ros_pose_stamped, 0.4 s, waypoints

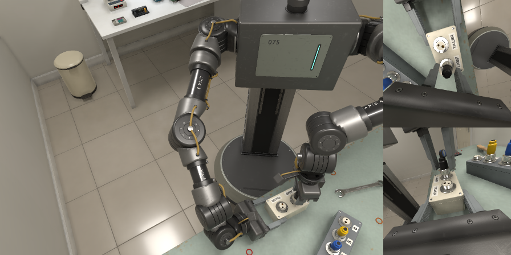R 543 -27 34, -52 81 -26, 84 54 0, 70. L 509 37 87, 0 0 -100, -100 -8 0, 37. Base. Camera 911 -178 885, -62 -15 -77, -14 99 -8
right_pose: {position: {x: 0.5428, y: -0.0271, z: 0.0335}, orientation: {x: -0.381, y: -0.696, z: -0.292, w: 0.534}}
right_gripper: {position: 0.0695}
left_pose: {position: {x: 0.5090, y: 0.0372, z: 0.0875}, orientation: {x: -0.735, y: 0.678, z: 0.001, w: 0.002}}
left_gripper: {position: 0.0375}
base: {forward: 0.0000, left: 0.0000, turn_left: 0.000}

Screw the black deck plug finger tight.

right_pose: {position: {x: 0.5424, y: -0.0267, z: 0.0304}, orientation: {x: -0.381, y: -0.696, z: -0.292, w: 0.535}}
right_gripper: {position: 0.0596}
left_pose: {position: {x: 0.5097, y: 0.0385, z: 0.0735}, orientation: {x: -0.890, y: 0.455, z: 0.001, w: 0.001}}
